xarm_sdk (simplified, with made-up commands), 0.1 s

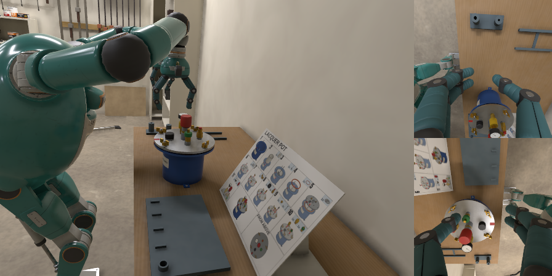R 424 -206 343, 1 0 -100, -100 -2 -1, 80, tips 0 -49 146, 12 48 147, -12 48 147. L 434 272 301, 1 0 -100, 100 0 1, 33, tips 0 26 146, 12 -24 147, -12 -25 147. Base. Camera 296 -1024 561, 27 89 -37, 96 -26 9
right.set_servo_cartesian([424.3, -205.8, 343.0, -179.4, -0.2, -88.7])
right.set_gripper_position(537)
right.move_thumb(0.0, -49.1, 145.7)
right.move_index(11.5, 47.8, 146.8)
right.move_middle(-11.5, 47.7, 146.7)
left.set_servo_cartesian([434.4, 271.7, 301.2, 179.6, 0.1, 89.7])
left.set_gripper_position(221)
left.move_thumb(0.0, 25.6, 145.5)
left.move_index(11.5, -24.0, 147.0)
left.move_middle(-11.5, -24.5, 146.9)
base.move(0.0, 0.0, 0.0)

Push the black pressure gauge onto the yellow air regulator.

right.set_servo_cartesian([410.6, -243.6, 348.0, -179.5, -0.3, -88.7])
right.set_gripper_position(543)
right.move_thumb(0.0, -49.4, 145.7)
right.move_index(11.5, 48.5, 146.6)
right.move_middle(-11.5, 48.4, 146.5)
left.set_gripper_position(219)
left.move_thumb(0.0, 25.5, 145.6)
left.move_index(11.5, -23.9, 147.0)
left.move_middle(-11.5, -25.0, 146.9)
